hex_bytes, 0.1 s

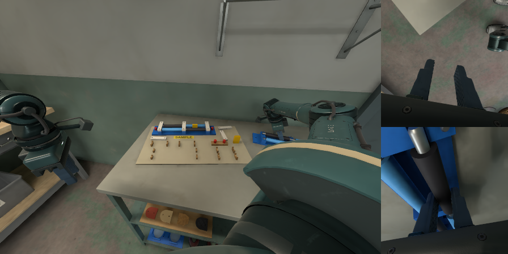R 510 450 561, 50 86 -9, 35 -10 93, 20. L -338 317 223, -1 100 0, 51 0 -86, 30. Base. Head -40 34. Camera 1287, 0 56 83, 100 0 0

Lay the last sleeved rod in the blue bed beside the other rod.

814800815800800800FFF800800800800800800B99800800800800800
